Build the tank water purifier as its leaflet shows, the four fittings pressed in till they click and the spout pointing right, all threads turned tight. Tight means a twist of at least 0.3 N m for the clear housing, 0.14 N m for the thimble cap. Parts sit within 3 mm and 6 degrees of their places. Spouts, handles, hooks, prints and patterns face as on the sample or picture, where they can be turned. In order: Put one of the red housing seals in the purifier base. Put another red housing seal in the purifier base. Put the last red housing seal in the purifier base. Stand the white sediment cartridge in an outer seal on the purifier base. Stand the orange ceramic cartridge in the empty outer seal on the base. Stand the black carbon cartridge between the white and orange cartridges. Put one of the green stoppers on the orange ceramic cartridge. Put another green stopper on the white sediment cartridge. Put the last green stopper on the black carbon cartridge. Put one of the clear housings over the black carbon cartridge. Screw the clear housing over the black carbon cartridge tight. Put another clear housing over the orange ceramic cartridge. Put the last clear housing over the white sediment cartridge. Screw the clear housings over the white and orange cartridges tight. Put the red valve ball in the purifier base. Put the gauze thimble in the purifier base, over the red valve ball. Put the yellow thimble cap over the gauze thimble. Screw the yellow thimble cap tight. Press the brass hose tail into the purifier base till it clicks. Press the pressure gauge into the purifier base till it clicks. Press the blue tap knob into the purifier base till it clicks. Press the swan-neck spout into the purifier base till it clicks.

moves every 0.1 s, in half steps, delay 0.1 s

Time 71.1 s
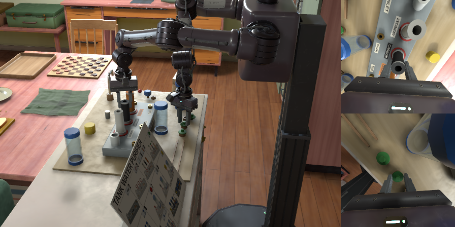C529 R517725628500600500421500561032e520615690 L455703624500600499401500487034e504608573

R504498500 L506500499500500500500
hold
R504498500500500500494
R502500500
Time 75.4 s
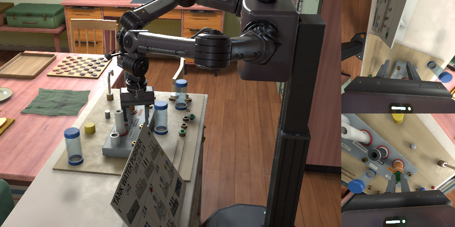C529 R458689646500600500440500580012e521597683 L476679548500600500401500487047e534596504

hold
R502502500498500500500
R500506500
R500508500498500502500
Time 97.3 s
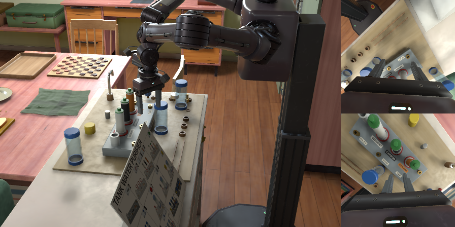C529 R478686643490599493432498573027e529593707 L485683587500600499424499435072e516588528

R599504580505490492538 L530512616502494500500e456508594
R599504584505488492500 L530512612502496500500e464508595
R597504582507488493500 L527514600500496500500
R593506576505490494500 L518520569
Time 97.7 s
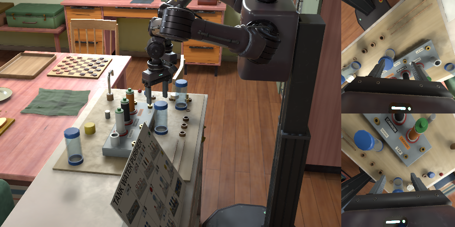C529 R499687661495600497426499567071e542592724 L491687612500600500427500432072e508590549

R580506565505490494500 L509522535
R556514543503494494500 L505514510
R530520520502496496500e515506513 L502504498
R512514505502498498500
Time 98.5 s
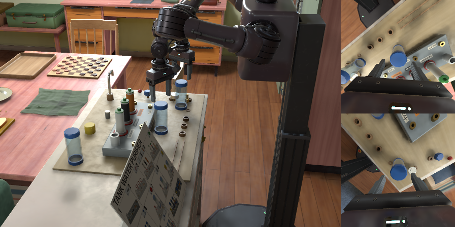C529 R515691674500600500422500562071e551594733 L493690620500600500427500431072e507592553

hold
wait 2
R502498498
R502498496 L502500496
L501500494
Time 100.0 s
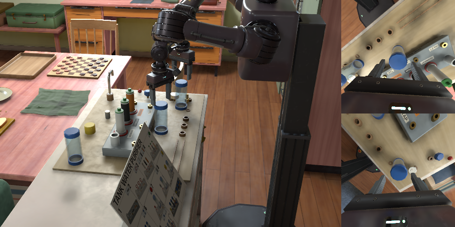C529 R515691674500600500422500562071e551594732 L493696620500600500428500431072e506596554

R502498498 L502526498502500502500
R502498498 L502514498
hold
hold
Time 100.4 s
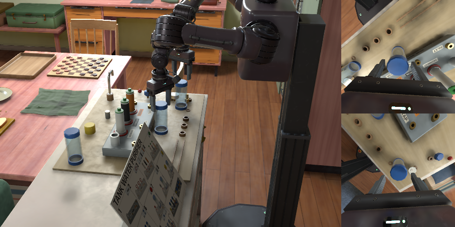C529 R515691674500600500422500562071e551594732 L493701620499600500428500431072e505599554

L504498498500500500496
hold
hold
L502498498500500500496
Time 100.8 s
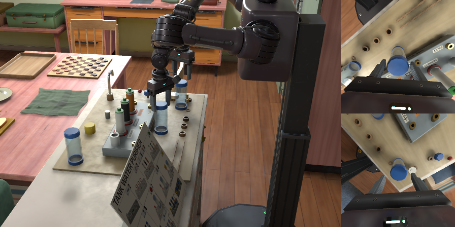C529 R515691674500600500422500562071e551594732 L493701620500600500428500431064e505599554

hold
L502500498500500500496
hold
L502498498500500500496
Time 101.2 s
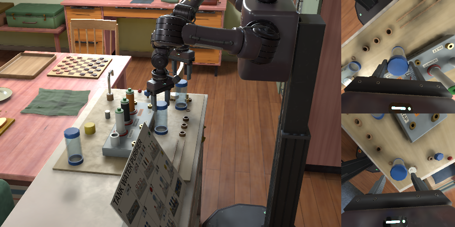C529 R515691674500600500422500562071e551594732 L493701620500600500428500431060e505599554

hold
L502498498500500500496
hold
L502498498500500500496
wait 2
L502478500e502484502
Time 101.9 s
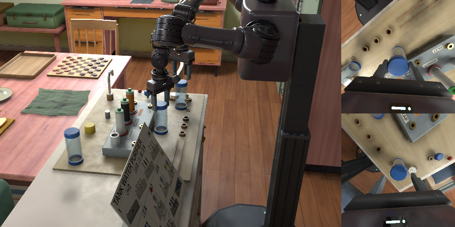C529 R515691674500600500422500562071e551594732 L493701619500600500428500431057e505599554

L500458500e506472497
L496448498500498500500
L492450499500496500500
L486452499500494500500
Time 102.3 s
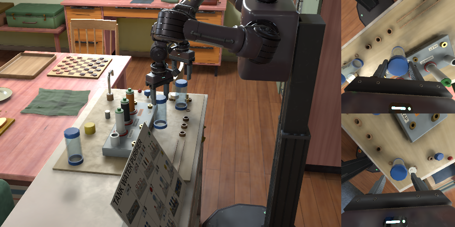C529 R515691674500600500422500562071e551594732 L491691620500600500429500430057e507593553

L478452500500492500500
L462434501500488500500e509468507
L448412504500484500500e518444519
L440400505500480502500e525432530
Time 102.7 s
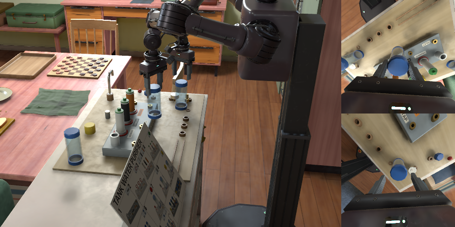C529 R515691674500600500422500562071e551594732 L483677620500600500436500423057e509584554

L436400503500478502500e527436538
L426416506500476500500e518462551
L416442507500474500500e507490562
L418476505500474502500
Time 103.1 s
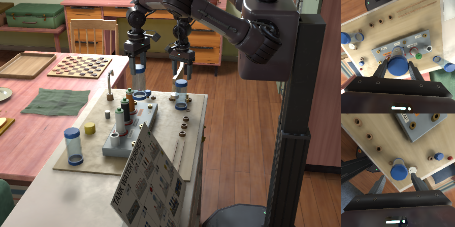C529 R515691674500600500422500562071e551594732 L466659622500600500451500413057e513575564

L428504504500478502500
L458536500500486502500
L486560497500494502500
L500574496
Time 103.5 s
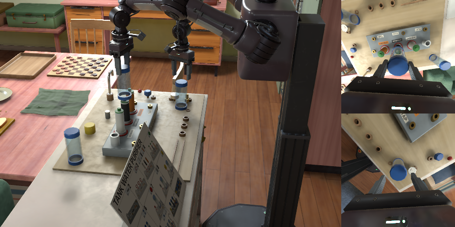C529 R515691674500600500422500562071e551594732 L455668623500600500462500408057e510582572

L504578496
L504576498
L504566498
L502544498
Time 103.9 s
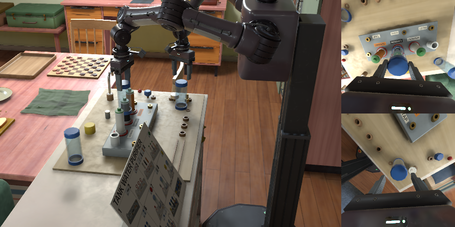C529 R515691674500600500422500562071e551594732 L455683623499600500462500408057e507591571

L504522498
L504510498
L504504498
L504502496
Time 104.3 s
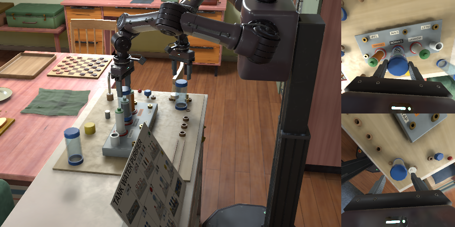C529 R515691674500600500422500562071e551594732 L455687623499600500462500408057e506594571

hold
hold
hold
hold
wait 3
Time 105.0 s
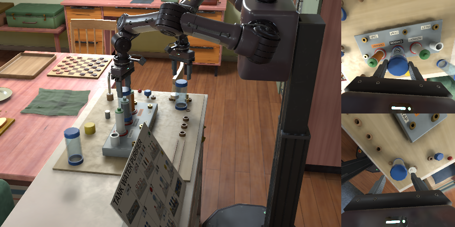C529 R515691674500600500422500562071e551594732 L455687623499600500461500408057e506594571

L504502498
L504504498
L504506498
L504506498
L504506498
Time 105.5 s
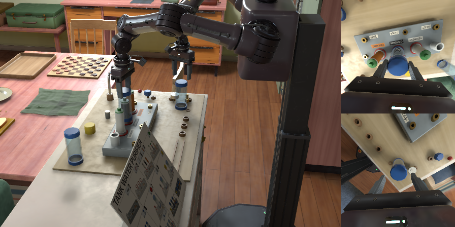C529 R515691674500600500422500562071e551594732 L455688623499600500461500408057e506595571

L504504498500504500500
L504502496500532500500
L504502496500566500500
L502502496500590500500
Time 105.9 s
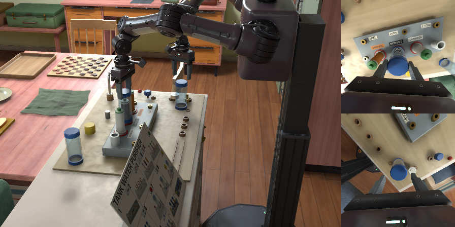C529 R515691674500600500422500562071e551594732 L455689623499600500446500416057e506594572

L502502496500604500500e501502510
L502500496500610502500e498508504
L502500496500612502500e498506504
L502500496500612502500e498506504
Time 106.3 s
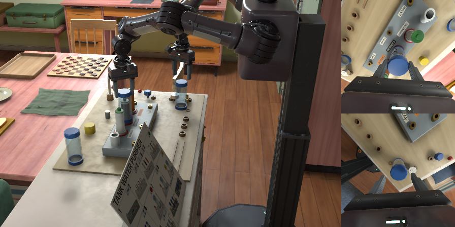C529 R515691674500600500422500562071e551594732 L455689623500600500402500480057e507593572

L502500496500612502500
L502500496500612502500e501502508
L502500498500610502500e498510504
L502500498502610502500e498508502
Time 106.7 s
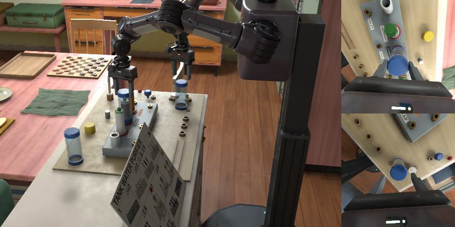C529 R515691674500600500422500562071e551594732 L455689623500600500421500561057e507593573

L502500498502612502500e499508506
L502500498502612502500e498508504
L502500498502610502500e498506504
L502500498502612502500e499506506
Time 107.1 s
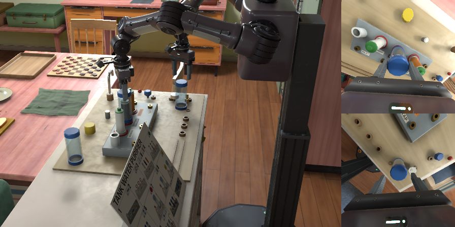C529 R515691674500600500422500562071e551594732 L455689623501600500493500600057e507593573

L504500498502612502500e499506506
L504500498502610500500e500504504
L504500498502612500500e498508504
L504498498502612500500e498510504
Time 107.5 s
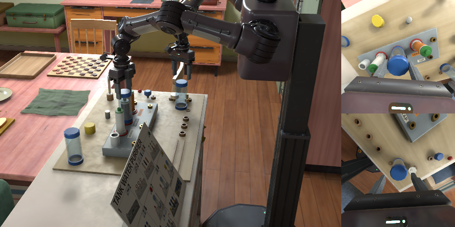C529 R515691674500600500422500562071e551594732 L455689623500600499571500570057e507593574

L504498498502610500500e498508504
L504498498502612500500
L504498498502612500500e501500508
L504498498502612500500e498508504
